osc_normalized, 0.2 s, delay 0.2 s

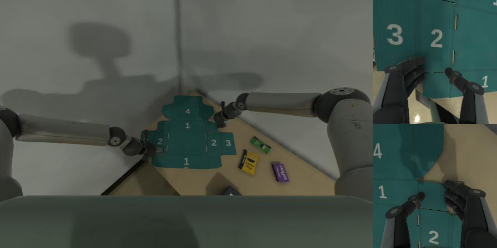R 615 -178 31, 30 21 -93, 6 -98 -20, 40, tips 0 -30 144, 23 28 146, 0 28 146, -23 29 147. L 424 171 31, 30 -21 -93, -7 -98 20, 40, tips 0 30 145, 23 -28 146, 0 -28 146, -23 -28 147. Base. Head 0 57. Camera 123 1 775, 54 0 -84, 0 -100 0

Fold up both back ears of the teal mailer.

[-0.049, -0.045, 0.078, 0.183, 0.181, 0.011, 0.37, 0.000, 0.000, 0.000, 0.000, 0.000, 0.000, 0.000, 0.000, 0.000, 0.000, -0.025, -0.011, 0.206, 0.026, 0.061, -0.083, 0.101, -0.028, 0.36, 0.000, 0.000, 0.000, 0.000, 0.000, 0.000, 0.000, 0.000, 0.000, 0.000, -0.003, -0.007, 0.001, -0.002, 0.000, 0.000, 0.000]
